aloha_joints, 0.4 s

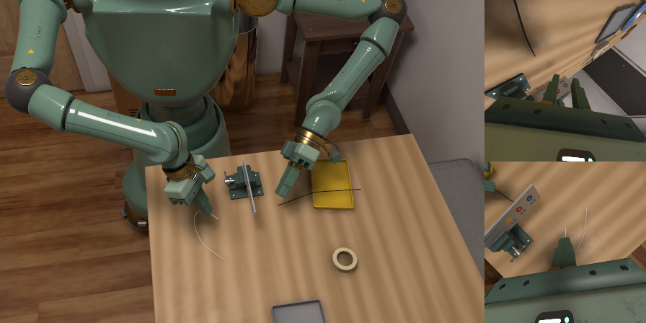R joints 97 2 -102 82 -122 62 1, 526 131 837, 23 39 -89, 92 -38 7, 0. L joints 28 87 -51 125 21 -13 173, 478 308 841, 71 -45 -54, 65 12 75, 24. Torso joints 243. Camera 1094 193 1808, -59 2 -81, 0 100 2
[0.496, 1.521, -0.884, 2.181, 0.370, -0.224, 3.019, 0.22, 1.694, 0.032, -1.778, 1.430, -2.126, 1.078, 0.020, 0.00, 0.243]

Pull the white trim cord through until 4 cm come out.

[0.182, 1.364, -0.554, 2.189, 0.327, -0.299, 2.934, 0.22, 1.685, 0.026, -1.768, 1.439, -2.066, 1.006, -0.190, 0.00, 0.242]
